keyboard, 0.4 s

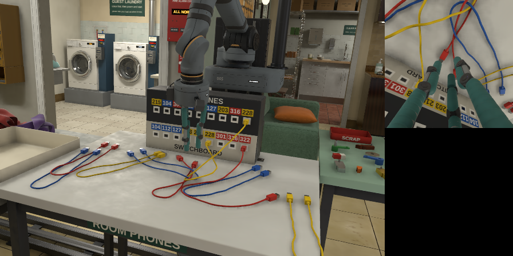R 10 316 989, 3 99 17, -53 16 -83, 30. Base. Camera 396, 1 26 97, 100 -5 0

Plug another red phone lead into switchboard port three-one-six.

> a14 r6 w22 q16
